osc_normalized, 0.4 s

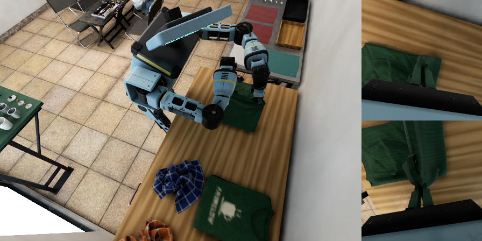R 388 41 979, 10 0 -99, 2 -100 0, 7. L 596 37 983, 31 0 -95, 1 -100 0, 6. Base. Camera 457 -702 1852, -24 45 -86, 92 39 -5

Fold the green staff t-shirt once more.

[0.000, 0.000, 0.000, 0.000, 0.000, 0.000, 0.91, 0.000, 0.000, 0.000, 0.000, 0.000, 0.000, 0.91, -0.004, 0.111, 0.000]
